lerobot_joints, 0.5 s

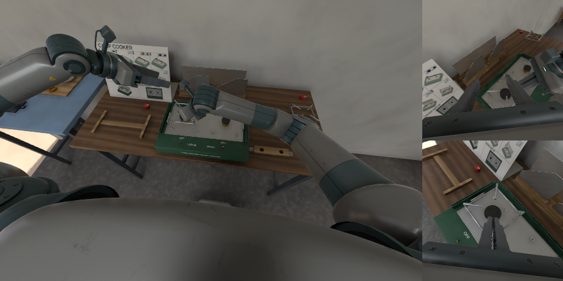R joints 57 6 -74 110 -144 86 45, 546 178 161, 40 41 -82, 72 -70 0, 5. L joints 53 74 -49 132 -107 52 17, 575 272 324, 59 -50 -64, -64 -77 1, 69. Torso joints 784. Base. Head 8 60. Camera 121 13 692, 49 7 -87, 14 -99 0
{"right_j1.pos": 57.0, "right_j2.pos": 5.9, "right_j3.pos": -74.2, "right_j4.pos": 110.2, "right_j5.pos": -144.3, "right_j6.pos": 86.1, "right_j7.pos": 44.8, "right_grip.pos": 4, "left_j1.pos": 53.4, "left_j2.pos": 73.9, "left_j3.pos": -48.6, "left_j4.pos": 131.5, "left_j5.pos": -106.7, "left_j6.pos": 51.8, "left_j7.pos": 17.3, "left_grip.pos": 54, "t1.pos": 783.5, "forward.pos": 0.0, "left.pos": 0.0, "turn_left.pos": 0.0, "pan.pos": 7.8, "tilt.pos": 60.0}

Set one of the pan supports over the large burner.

{"right_j1.pos": 56.6, "right_j2.pos": 6.0, "right_j3.pos": -74.4, "right_j4.pos": 110.1, "right_j5.pos": -144.8, "right_j6.pos": 85.7, "right_j7.pos": 44.7, "right_grip.pos": 0, "left_j1.pos": 53.3, "left_j2.pos": 74.0, "left_j3.pos": -48.6, "left_j4.pos": 131.5, "left_j5.pos": -106.7, "left_j6.pos": 51.7, "left_j7.pos": 17.2, "left_grip.pos": 54, "t1.pos": 783.6, "forward.pos": 0.0, "left.pos": 0.0, "turn_left.pos": 0.0, "pan.pos": 7.8, "tilt.pos": 60.0}
